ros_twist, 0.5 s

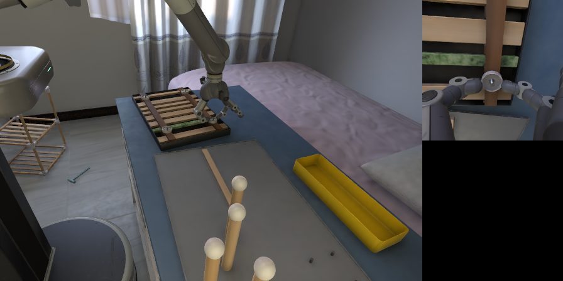R 684 205 826, 5 1 -100, 97 22 5, 30, tips 0 -29 158, 30 118 162, 0 24 160, -30 119 162. Base. Camera 406 -676 1366, 25 78 -57, 96 -25 7

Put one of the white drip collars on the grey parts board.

twist: {linear: {x: 0.000, y: 0.000, z: 0.013}, angular: {x: 0.00, y: 0.00, z: 0.00}}
gripper: {position: 0.015}
thumb: {thumb_x: 0.000, thumb_y: 0.000, thumb_z: 0.000}
index: {index_x: 0.000, index_y: -0.012, index_z: 0.008}
middle: {middle_x: 0.000, middle_y: 0.000, middle_z: 0.000}
ring: {ring_x: 0.000, ring_y: -0.004, ring_z: 0.002}
cmd_vel: {linear: {x: 0.000, y: 0.000}, angular: {z: 0.000}}
